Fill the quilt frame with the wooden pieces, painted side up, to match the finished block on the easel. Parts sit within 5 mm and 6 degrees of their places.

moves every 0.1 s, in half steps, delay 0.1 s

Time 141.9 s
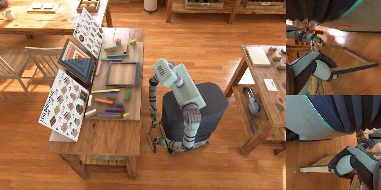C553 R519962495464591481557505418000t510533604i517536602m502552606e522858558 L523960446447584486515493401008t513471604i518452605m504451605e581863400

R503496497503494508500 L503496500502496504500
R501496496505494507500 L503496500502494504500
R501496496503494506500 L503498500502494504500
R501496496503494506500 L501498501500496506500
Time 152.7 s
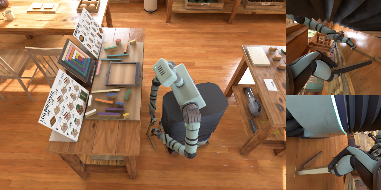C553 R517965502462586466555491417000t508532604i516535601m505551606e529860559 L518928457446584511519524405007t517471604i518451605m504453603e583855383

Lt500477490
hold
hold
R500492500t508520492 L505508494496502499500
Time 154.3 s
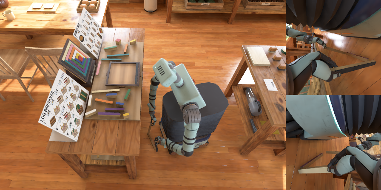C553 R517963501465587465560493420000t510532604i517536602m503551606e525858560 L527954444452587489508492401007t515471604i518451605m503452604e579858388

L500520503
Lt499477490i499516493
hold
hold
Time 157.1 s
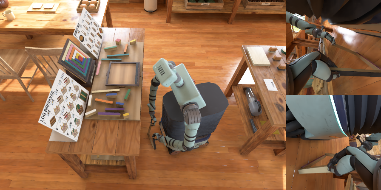C553 R517964501464587465560493421000t511533604i518536601m504552606e526859558 L521953455451587494525507404008t512471604i516451605m505450605e583863401

Rt504518492i498495497m500484492 L496490510
L500494503500500500500
hold
hold
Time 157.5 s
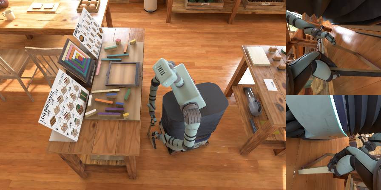C553 R517965501464587465560493421000t510534603i518536601m501551605e526859558 L521952457452587491526504403008t512471604i516451605m505450605e583863402

L499496501
L499492507497502500500
L496488516494502497500
Rt503517493m504484492 L494484522491500495500
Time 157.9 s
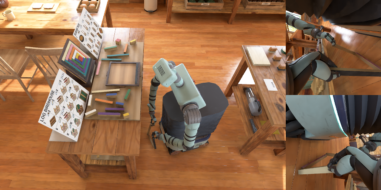C553 R517965501464587465560493420000t511534603i518536601m500551605e526859558 L520951458453587490525502403008t512471604i516451605m505450605e583863402

L493482526488502495500
L494482530488502495500
L493482531488502495500
L494480527490502496500
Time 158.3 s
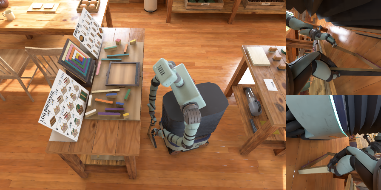C553 R517964501464587465560493420000t511533604i518535601m506552606e526859558 L519948464456588483523493403008t513471604i516451605m505449605e582864405

L497480521494500497500
L499480516499500499500
L499478510500500500500
L499482507
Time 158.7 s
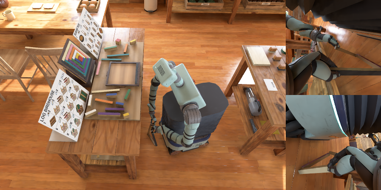C553 R517964501464587465560493420000t510533604i518535601m506552605e526859558 L518944468458588479523488403008t513471604i516451605m505449605e582864408

L500486506
L500490503
hold
Rt504519492
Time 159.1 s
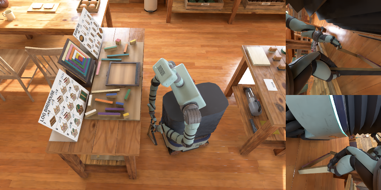C553 R517964501464587465560493420000t510532604i518535601m506552605e526859558 L518942469458588479523488403008t513471604i516451605m505449605e583864408

hold
L501496501t505478491i501515494
L500492503
L497486506
L496482507
L496480507
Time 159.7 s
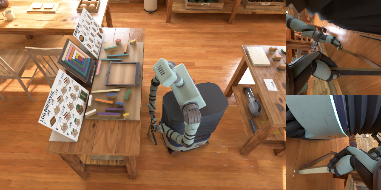C553 R517964501464587465560493420000t511533604i518535601m506552605e526859558 L518941469458588479523488403008t513471604i518451605m505449605e583864408

L496476504503500503500
Rt505519492 L497472500507500504500
L499472499510498504500
L499472499510498504500
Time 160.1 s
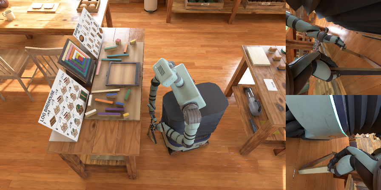C553 R517964501464587465560493420000t511532604i518535601m506552605e526859558 L517936470457588481523490403008t513471604i518451605m505449605e584864407

L500472497509498505500
L499474499509498505500
L499480499507500504500
L500484500507500504500i499514494m499511494
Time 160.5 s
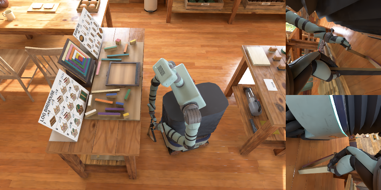C553 R517964501464587465560493420000t511532604i518535601m506552605e526859558 L516930470455588486525497403008t513471604i518451605m505449605e586863403

hold
Rt506519492 L500496500
hold
hold
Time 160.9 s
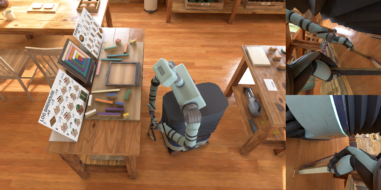C553 R517964501464587465560493420000t511532604i518535601m506552605e526859558 L516929470453588488525500403008t513471604i518451605m503449605e586863402

L500492500504500501500
L500484500506498503500
L500480500509498505500
L499476501512498505500
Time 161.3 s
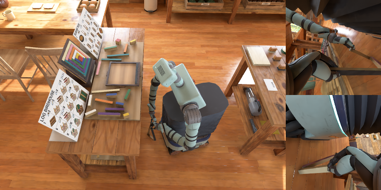C553 R517964501464587465560493420000t511532604i518535601m506552605e526859558 L516927470453588490525502403008t513471604i518451605m503449605e587862401

L497476503510498504500
L497476503509498505500t501477490m500507497
Rt507520492 L499478504509498505500
L497480506507498504500
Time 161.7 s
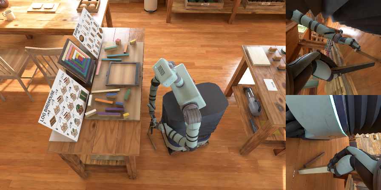C553 R517964501464587465560493420000t511532604i518535601m506552605e526859558 L516922471450587496526510404007t516471605i517451605m503453603e588862399

L497482506506500503500
L500486506506500503500t499477490m501506497
hold
L500496503
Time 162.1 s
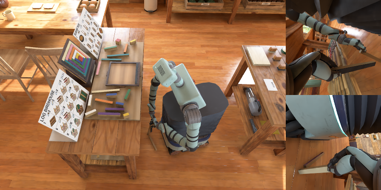C553 R517964501464587465560493420000t511532604i518535601m506552605e526859558 L515919472448586500527516405007t516471605i517451605m503452604e589861399

hold
Lt498477490
R500498500 L503498497499500499500
R500492500 L506508487
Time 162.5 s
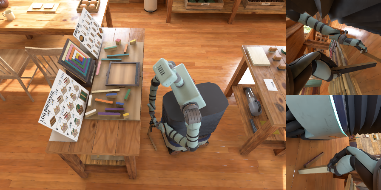C553 R517964501464587465560493420000t511532604i518535601m506552605e526859558 L515919473448585500527516405007t515471605i517451605m503452604e589862399

R501486499 L513520474496502499500
R503490497501496501500t508520491 L522534458494506497500
R504494493503492503500 L529546445493508496500
R505498491504492501500 L528550439490508496500
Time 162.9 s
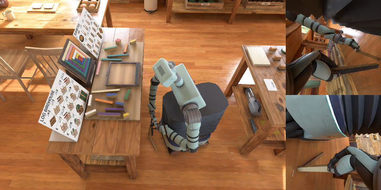C553 R518963501465587465561493421000t511532604i518535601m507552606e525858560 L518924467449586498525513404007t514471604i517451605m503451604e589860395

R505498491503494500500 L530550438490508496500
R505498494504492501500 L530550438491506495500
R504496493504492501500 L531552439491506495500
L530550441490508496500
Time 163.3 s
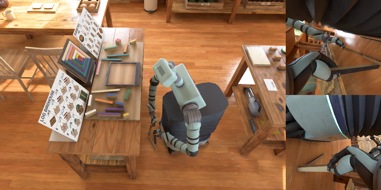C553 R518963499466588466566496425000t512532604i518536601m507552606e523858559 L524936453452587495520506402007t514471604i517451605m503451604e588856387

R501498499 L527548446490508496500
L519548461
L510546480497502497500
L505546491t499477490
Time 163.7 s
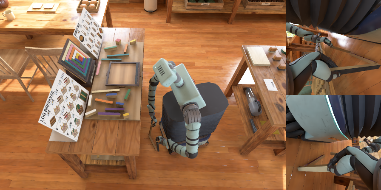C553 R519963498466588466567497426000t512532604i518536601m507552606e522858558 L529947442453588492515499401007t513471604i517451605m503451604e585855384

L503542497
L501532501
L501522501
L501510501
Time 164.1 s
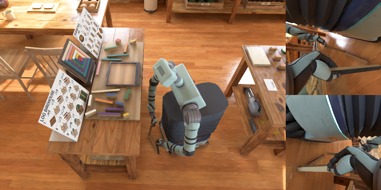C553 R519963498466588466567497426000t512532604i518536601m507552606e522858558 L530957440454588492515499401008t513471604i517451605m503450604e581858389

hold
hold
R501490501t509520491 L496498507501494501500
R500486500 L492498517504486501500
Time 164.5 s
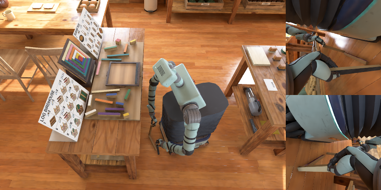C553 R519963498466588466567497426000t512532604i518536601m507552606e522858558 L530959441454589492515498401008t512471604i517451605m503450604e581859391

R496490496 L492498520504482501500
R491494492 L492498517503484500500
R494496492 L496498510503490500500
hold
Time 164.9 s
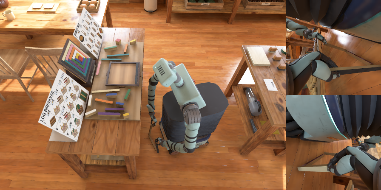C553 R518962498466588466567497426000t512532604i518536601m507552606e521857559 L528959444455589489526501403008t512471604i517451605m503450604e584861397

L501498501
L501498501499500501500
hold
hold
